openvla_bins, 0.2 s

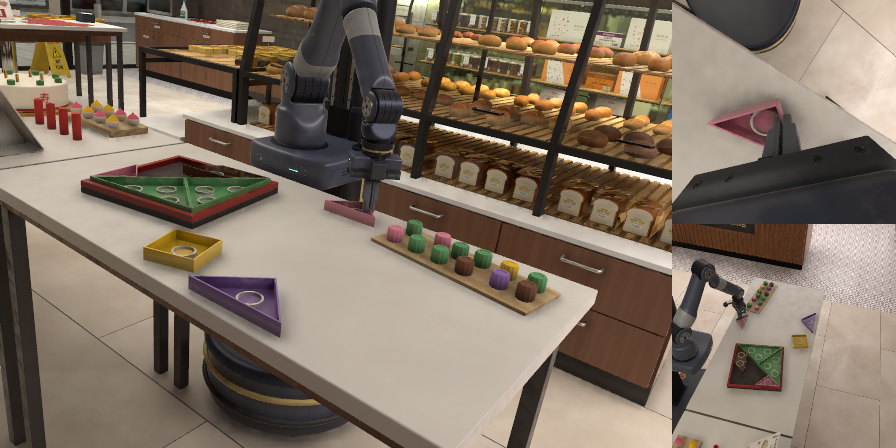R 72 -38 1291, -11 93 36, 98 5 19, 2. Base. Camera 1269, 11 -93 -36

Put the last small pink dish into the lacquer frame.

129 118 123 128 128 128 0 128 128 128
